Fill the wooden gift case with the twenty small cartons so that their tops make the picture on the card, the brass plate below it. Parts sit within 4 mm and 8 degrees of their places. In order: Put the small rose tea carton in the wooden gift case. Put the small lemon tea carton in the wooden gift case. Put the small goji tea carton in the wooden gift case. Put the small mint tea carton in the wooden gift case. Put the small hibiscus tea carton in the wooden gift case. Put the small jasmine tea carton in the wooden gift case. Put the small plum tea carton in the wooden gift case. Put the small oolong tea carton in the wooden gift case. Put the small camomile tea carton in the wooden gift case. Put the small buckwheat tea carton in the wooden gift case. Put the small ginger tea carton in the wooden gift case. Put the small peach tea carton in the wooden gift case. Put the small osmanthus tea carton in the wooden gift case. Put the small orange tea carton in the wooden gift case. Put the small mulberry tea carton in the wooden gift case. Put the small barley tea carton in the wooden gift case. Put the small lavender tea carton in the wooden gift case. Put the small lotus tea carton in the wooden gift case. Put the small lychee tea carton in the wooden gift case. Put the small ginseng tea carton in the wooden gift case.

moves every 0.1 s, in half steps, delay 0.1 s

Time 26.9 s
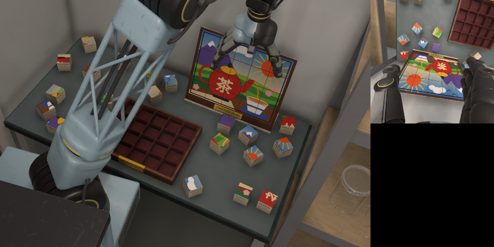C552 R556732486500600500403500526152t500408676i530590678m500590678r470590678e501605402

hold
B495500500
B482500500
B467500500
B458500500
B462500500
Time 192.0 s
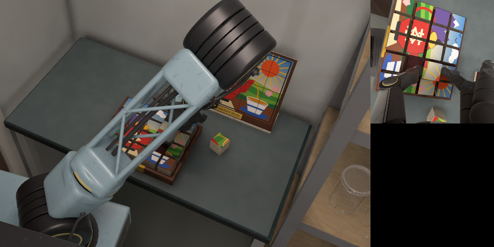C552 R502786467466592521525487596042t500466676i530618663m500531678r470614665e525626390

R500508500
hold
hold
R500502500t500502499m500497499
Rt500501500m500499500
Rt500499500m500501500
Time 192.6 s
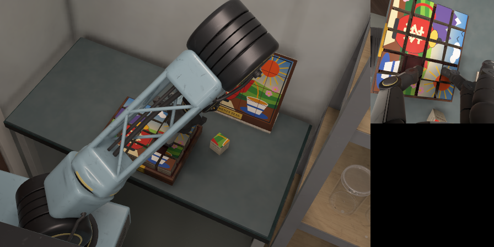C552 R502789467466591522525486596042t500466676i530618663m500531678r470614665e527627390

hold
R500500500t500499500m500501500
R500494500t500499500m500502500
R500478500t500497500m500504500
R504464499499502499500t500493500i500502498m500507500r500504497
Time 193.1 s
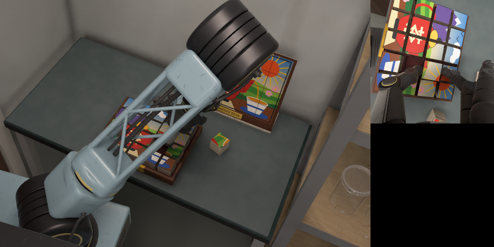C552 R502788467466592522525487596045t500464676i530618663m500533678r470614665e526627390

R533464496494512491500t500494500i500504496r500507495
R562474495490524484500t500496500i500505495r500508494
R591486493483532480500i500505496r500507495e443466525
R606494492479538479500i500507494e457482531
R612504492476540478500i500505496r500503498e475496538
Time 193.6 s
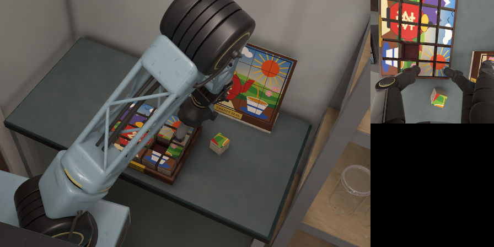C552 R516782465480596519541491591057t500458676i530619662m500539678r470623659e516618391

R613510493473540478500i500504496e480506551
R603514494475536480500e478512563
R591518496479530481500r500501499
R561520497485520487500r500502498
R528520498
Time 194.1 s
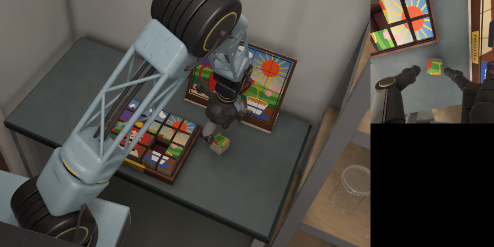C552 R542785463498600503566499575057t500458676i530624657m500539678r470623659e511620402

R507516499
R500510497r500503497
hold
R499502501
hold
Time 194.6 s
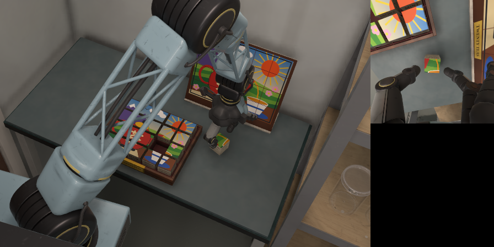C552 R544788463500600500567500574057t500458676i530625657m500539678r470622659e511622407

hold
R499512501t500501500r500502498
R499524501t500505500m500496500
R499528501m500495500
R501522501t500506500m500495500r500503497
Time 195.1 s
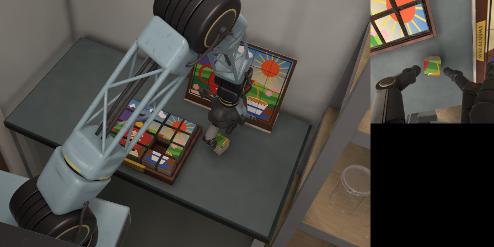C552 R544790463500600500567500574056t500459676i530625657m500538678r470622660e512624408

R500514500t500506499m500495500
Rt500506499m500495500
R500502500t500506500m500495500
R500496500t500500501m500495500
R500472500t500501500i500499501m500496499r500503497
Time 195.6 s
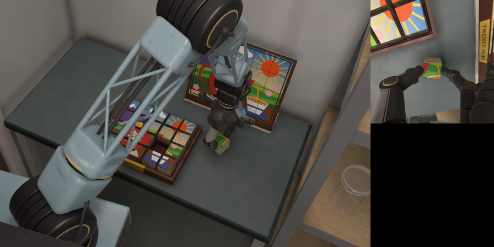C552 R544794464500600500567500574041t500467676i530625657m500532678r470621660e513626410

R496448499499504499500t500502499i500495505r500501499
R473440493499520499500t500505499i500494505m500496499r500499500
R444448491500540500500i500493506r500499501
R417458489500560500500i500496503
R401464485500574500500t500503499i500496503m500495499
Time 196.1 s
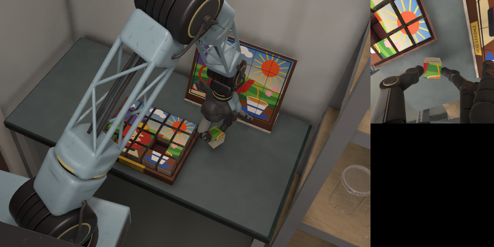C552 R537782462501600500580499560040t500467676i530618663m500531678r470617664e504618407

R394474483500578500500
R396482482500578500500i500497502
R398490482499574501500e424474502
R401494485499572501500
R410500485499568501500
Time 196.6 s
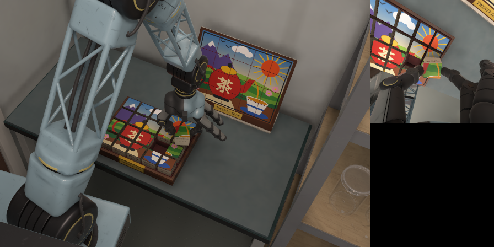C552 R510777457501600500600499495040t500467676i530614666m500531678r470619662e481608408

R421504488500560500500
R444510491500542500500
R473514495
R494514500500504503500
R501510499
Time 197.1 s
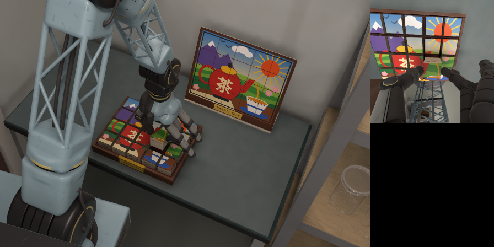C552 R496779455501600500591499459040t500467676i530614666m500531678r470619662e468606410

R501506499
hold
hold
hold
hold
R499512501
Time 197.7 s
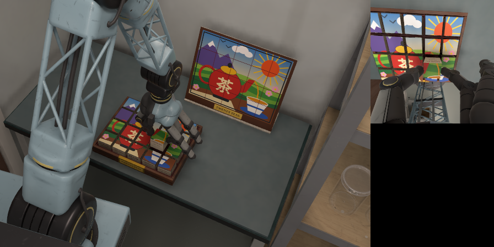C552 R496780455500600499591500459040t500467676i530614666m500531678r470619662e470607411

R499524504
R499532504
R500530503
R499524499
R500516500
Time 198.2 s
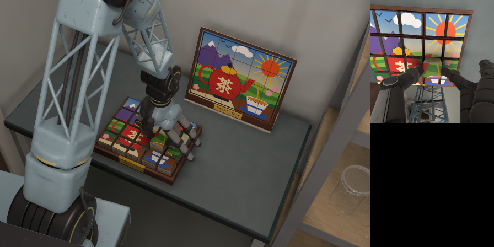C552 R496786455500600499591500459040t500467676i530614666m500531678r470619662e472610416

hold
R501502499
hold
hold
R500500500m500496499r500499500
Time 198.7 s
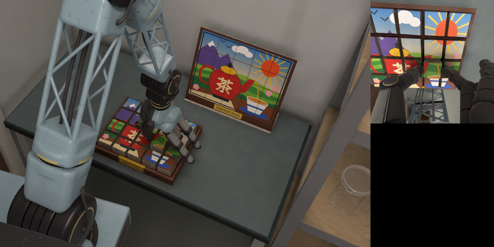C552 R496788455500600499591500459040t500467676i530614666m500531678r470619662e473611418

R500502500t500501500m500499500r500499500
Rt500499500m500501500r500501499
R500498500r500499501
Rt500499500m500501500r500498502
R500494500t500498500m500501500r500499501
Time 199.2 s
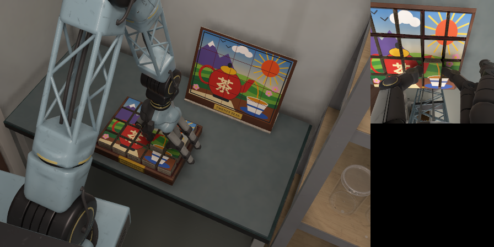C552 R496788455500600500591500459043t500466676i530614666m500532678r470618663e473611418

R500478500t500496500m500503500r500501499
R499458501t500493500i500504497m500506500r500504497
R494436506t500491500i500507495m500508500r500506495
R490420513i500508494
R486410517i500506495r500503497
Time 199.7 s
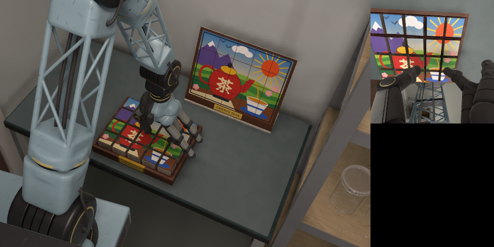C552 R495778456500600500591500459056t500459676i530619662m500539678r470622660e469607412

R484408518i500504496r500503497
R484416518r500504496
R486432517
R493462510r500505496
R499486504
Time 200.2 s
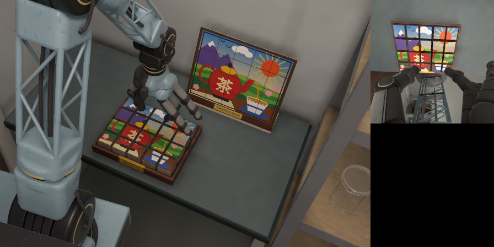C552 R491757461500600500591500459061t500456676i530624657m500541678r470621660e459598396

Rr500503497
hold
hold
hold
hold
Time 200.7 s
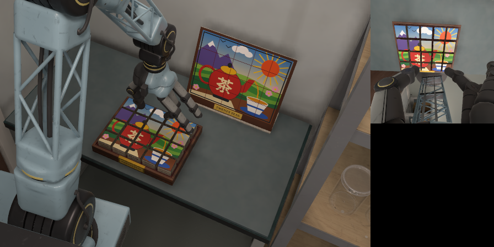C552 R491757461500600499591500459061t500456676i530624657m500541678r470625657e459598395

hold
hold
hold
hold
hold
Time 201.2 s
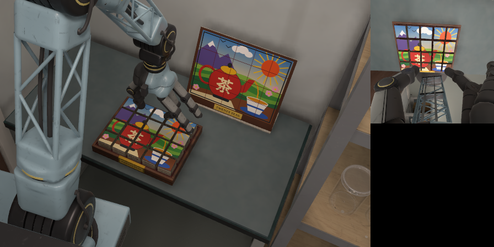C552 R491757461500600499591500459061t500456676i530624657m500541678r470625657e459598395

done
